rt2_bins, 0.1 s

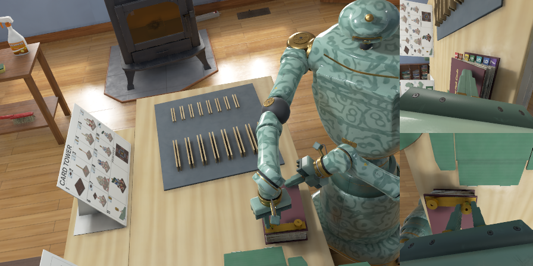R 631 8 93, 0 -1 -100, 86 -52 0, 22. L 460 -51 73, 44 -67 -60, -33 50 -80, 0. Base. Camera 1254 543 1257, -46 -58 -67, -68 72 -16

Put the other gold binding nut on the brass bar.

0 128 128 126 128 128 128 255 128 128 128 128 128 128 254 128 128 128
